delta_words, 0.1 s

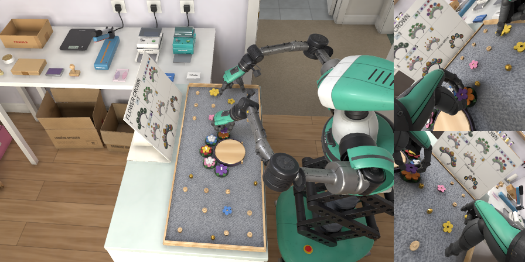R 111 1127 1193, -1 100 -1, -99 -1 -17, 71, tips 15 -12 123, 15 103 124, 6 44 74, -10 40 66, -21 39 60. L 64 1138 976, 1 100 0, 92 -1 -39, 23, tips 15 -26 124, 24 -66 125, 6 -63 125, -10 -43 56, -22 -41 51. Base. Camera 1190, -3 76 65, 100 5 0

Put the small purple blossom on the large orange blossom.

R open 1t500500500i500502499m500500500r500500500l501500500 L down 2 close 15t501490498i499507498m500502499r500500500l500500500 B500500500
